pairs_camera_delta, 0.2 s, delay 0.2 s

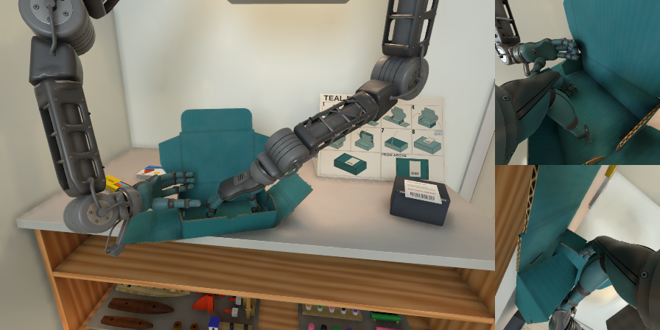R -131 68 671, 95 -3 30, -30 -28 91, 96, tips 15 -13 123, 20 106 124, 4 107 125, -12 107 122. L -33 119 710, -6 82 57, 100 2 8, 93, tips 15 7 124, 21 -101 126, 4 -100 125, -13 -101 122. Base. Camera 387, 2 -93 -36

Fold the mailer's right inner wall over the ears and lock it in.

R: position x=+2 y=+10 z=+1 rotation rx=+4.1 ry=+0.0 rz=+1.3 grip=-16 thumb thumb_x=+0 thumb_y=+22 thumb_z=+4 index index_x=+1 index_y=-11 index_z=+3 middle middle_x=+0 middle_y=-6 middle_z=+1 ring ring_x=+0 ring_y=-4 ring_z=+0 | L: position x=+6 y=+9 z=+6 rotation rx=+0.7 ry=+1.1 rz=-2.5 grip=-1 thumb thumb_x=+0 thumb_y=+0 thumb_z=+0 index index_x=+0 index_y=+0 index_z=+0 middle middle_x=-3 middle_y=+1 middle_z=+2 ring ring_x=+0 ring_y=-1 ring_z=+0 | base forward=+0 left=+0 turn_left=+0.0
